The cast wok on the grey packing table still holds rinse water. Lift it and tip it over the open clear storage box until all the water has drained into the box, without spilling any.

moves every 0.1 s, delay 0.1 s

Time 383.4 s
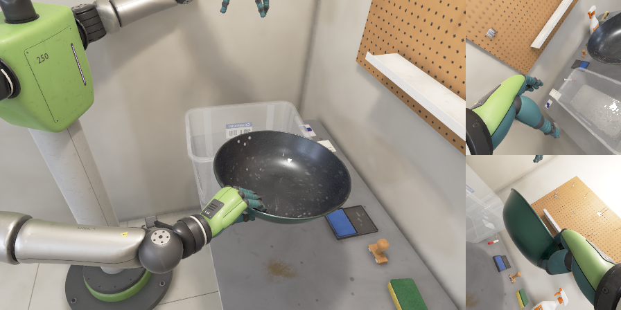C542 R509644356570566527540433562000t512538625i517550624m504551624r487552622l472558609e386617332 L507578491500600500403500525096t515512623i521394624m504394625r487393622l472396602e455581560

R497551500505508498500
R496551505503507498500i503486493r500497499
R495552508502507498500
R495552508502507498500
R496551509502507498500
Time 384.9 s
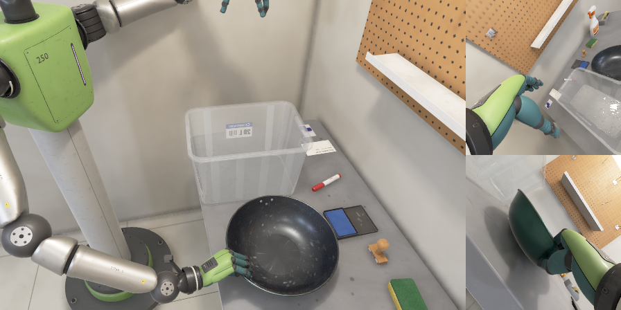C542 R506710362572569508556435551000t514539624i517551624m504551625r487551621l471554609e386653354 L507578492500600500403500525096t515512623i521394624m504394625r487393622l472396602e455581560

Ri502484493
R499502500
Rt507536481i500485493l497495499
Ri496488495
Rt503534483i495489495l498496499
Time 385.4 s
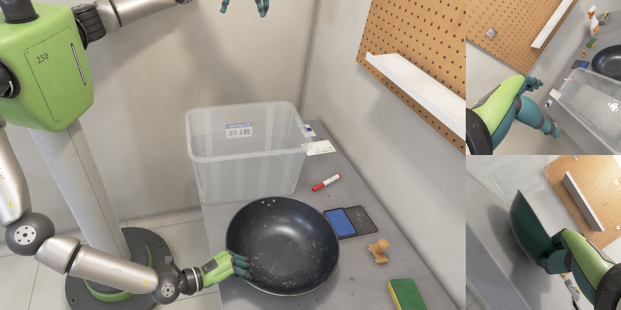C542 R506711362572569507556435552000t518540624i524552625m504551625r487551622l472553610e386654355 L507578492500600500403500525096t515512623i521394624m504394625r487393622l472396602e455581560

R500502500500500501500t501517494i498495498r500499500l500498499
R501502500500500502500t501499500i502498499m500500499r500499500l501500500
R501501500500500503500t501498500i502499499m500501500r500501500l500501500
R500502500499500503500t500498500i501500500m500502500r500501499l500501500
R500502499499500503500t500498500i501501500m500502500r500502499l499502499
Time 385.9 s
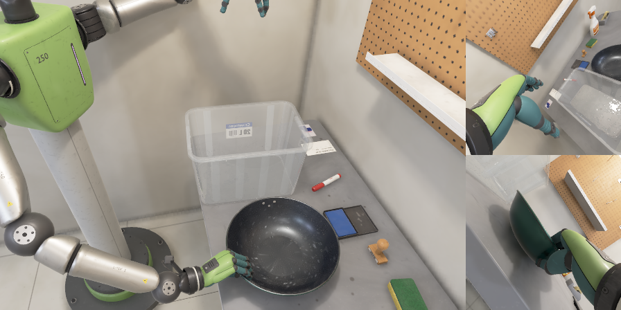C542 R506711363570571507558438553001t518538625i525555626m504553625r487553622l473556610e387652354 L507578492500600500403500525096t515512623i521394624m504394625r487393622l472396602e455581560

R500502499499501503500t500497500i501502499m500503500r500503500l499502499
R500501499498501502500t499492500i501508499m500509500r500508500l499511499
R499500500498500502500t498487500i497515499m500513500r501512500l499516499
R499498500t498484500i497519499m500513500r501514500l500515500
R499497499t499482500i497517501m500515501r500515500l500514500
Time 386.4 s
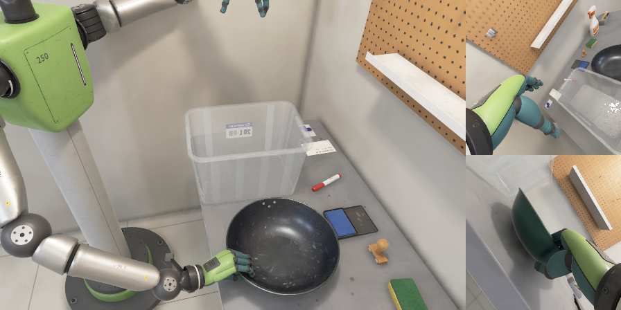C542 R506711362567574504561442554029t516525625i524571625m504567625r488567622l472572609e386651352 L507578492500600500403500525096t515512623i521394624m504394625r487393622l472396602e455581560

R498494499t499482500i497516501m500517501r500518500l500517500
R496490498t500482500i498515501m500518501r500515501l500518498
R493485496t500482500i499516500m500520500r500519500l500516496
R491481494t500483499i499513500m500519499r500520500l500513495
R489476492t500486498i500513498m501516499r500518499l500511495
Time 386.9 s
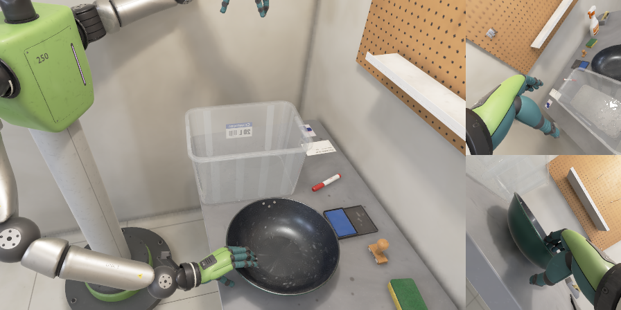C542 R503704360567574504561442554086t515496625i521597626m503597626r488596622l472598606e382647346 L507578492500600500403500525096t515512623i521394624m504394625r487393622l472396602e455581560

R487469491i500509498r500511499
R486464491i500505499
R485459490
R485458490500499501500
R485458490
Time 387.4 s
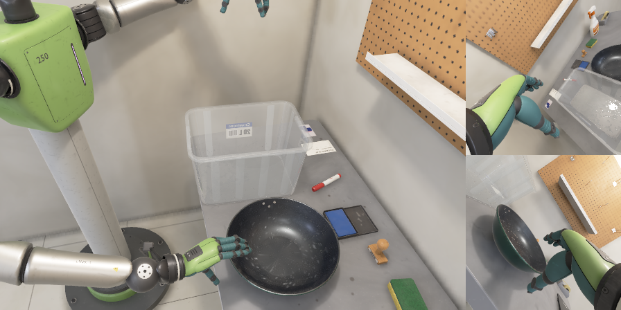C542 R496686356567574504561442554096t515488623i521606624m504606625r488607621l472604603e373638335 L507578492500600500403500525096t515512623i521394624m504394625r487393622l472396602e455581560

R487460491
R489464493
R492472494
R494482496
R497492498
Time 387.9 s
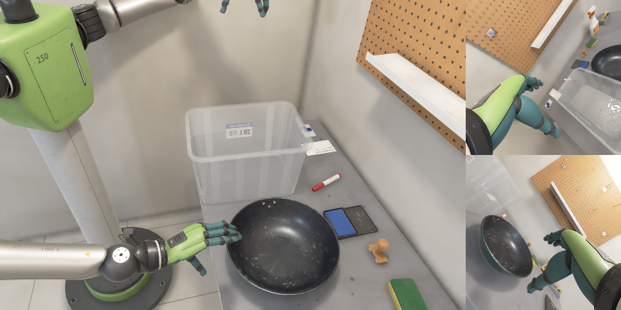C542 R489667352567574504561442554096t515488623i521606624m504606625r488607621l472604603e364620326 L507578492500600500403500525096t515512623i521394624m504394625r487393622l472396602e455581560

hold
R500500500
hold
hold
hold
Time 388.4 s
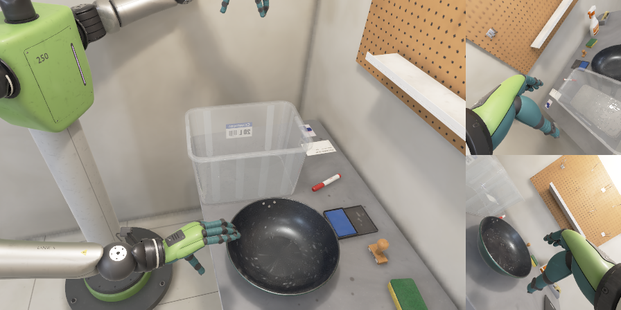C542 R489666352567574505561442554096t515488623i521606624m504606625r488607621l472604603e364620326 L507578492500600500403500525096t515512623i521394624m504394625r487393622l472396602e455581560

hold
hold
hold
hold
hold
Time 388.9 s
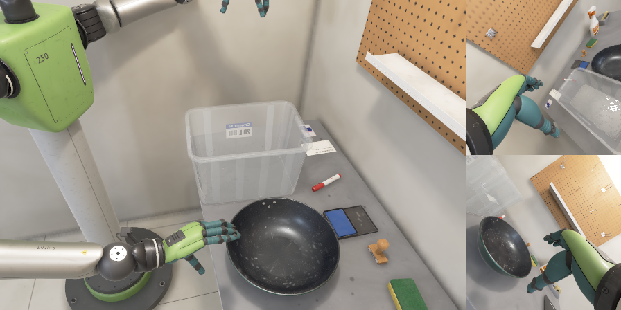C542 R489666352567574504561442554096t515488623i521606624m504606625r488607621l472604603e364620326 L507578492500600500403500525096t515512623i521394624m504394625r487393622l472396602e455581560

hold
hold
hold
hold
hold
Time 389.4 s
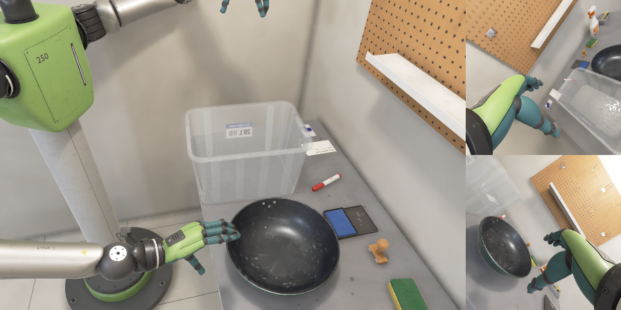C542 R489666352567574505561442554096t515488623i521606624m504606625r488607621l472604603e364620326 L507578492500600500403500525096t515512623i521394624m504394625r487393622l472396602e455581560

hold
hold
hold
hold
hold
